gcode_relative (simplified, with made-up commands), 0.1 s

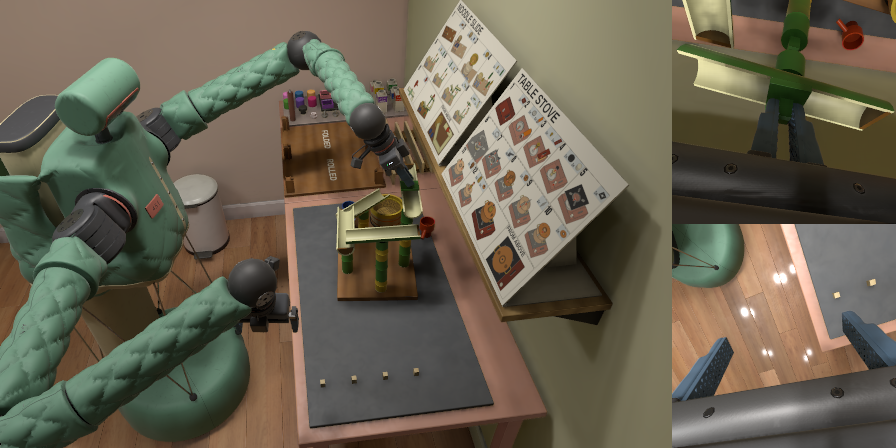R 544 -450 274, -4 27 -96, 100 4 -3, 110. L 863 -19 350, 52 2 -85, -5 100 -1, 12. Camera 769 -1113 1155, -7 75 -66, 100 6 -4

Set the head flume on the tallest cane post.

T1 G91 G1 X-0.1 Y-0.1 Z0.0
T2 G91 G1 X-0.1 Y-1.1 Z-4.7 A0.1 B0.1 C-0.5 S0.0
